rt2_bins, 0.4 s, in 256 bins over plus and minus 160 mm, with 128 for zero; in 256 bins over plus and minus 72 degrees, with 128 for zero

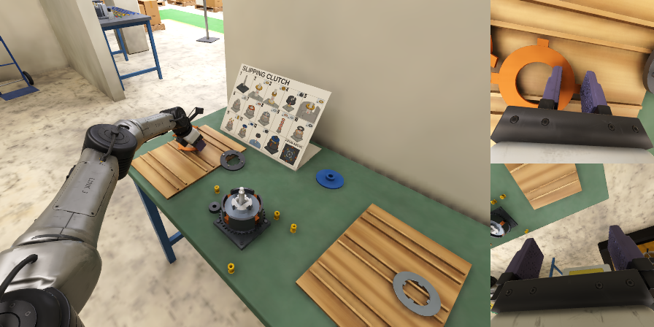R 534 1 436, 0 0 -100, 0 -100 0, 94. L 447 844 36, 47 11 -88, 25 -97 2, 29. Base. Camera 203 72 613, 39 65 -65, 86 -52 0

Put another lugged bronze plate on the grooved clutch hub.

0 128 128 128 128 128 128 0 127 106 167 129 127 128 206 128 128 128
